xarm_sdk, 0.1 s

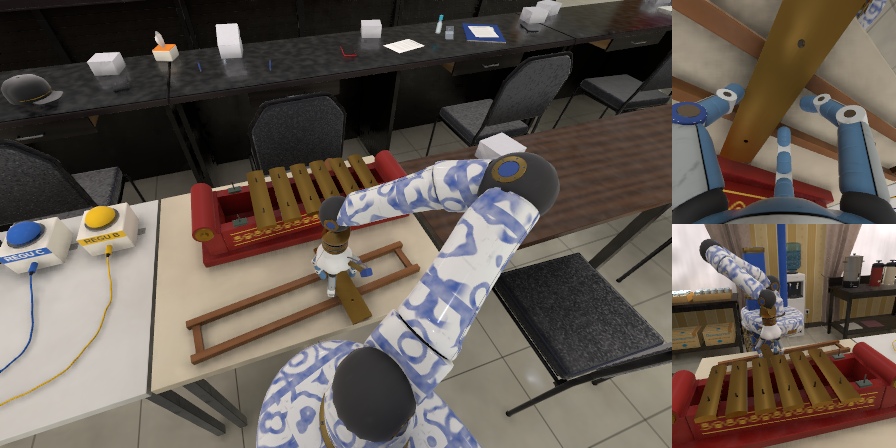R 356 -143 38, 1 5 -100, 18 98 5, 61, tips 0 -57 147, 25 15 147, -25 15 147. Base. Camera 3 105 754, 53 -39 -75, -59 -81 0
arm.set_servo_cartesian([356.5, -143.2, 38.4, 177.2, -0.2, 169.4])
arm.set_gripper_position(364)
arm.move_thumb(0.0, -57.2, 146.6)
arm.move_index(25.0, 14.6, 146.7)
arm.move_middle(-25.3, 14.7, 146.6)
base.move(0.0, 0.0, 0.0)

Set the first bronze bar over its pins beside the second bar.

arm.set_servo_cartesian([357.0, -142.9, 29.2, 179.5, -0.1, 169.4])
arm.set_gripper_position(253)
arm.move_thumb(0.0, -46.2, 145.6)
arm.move_index(16.0, 8.7, 142.7)
arm.move_middle(-15.3, 8.7, 142.6)
base.move(0.0, -0.1, 0.0)
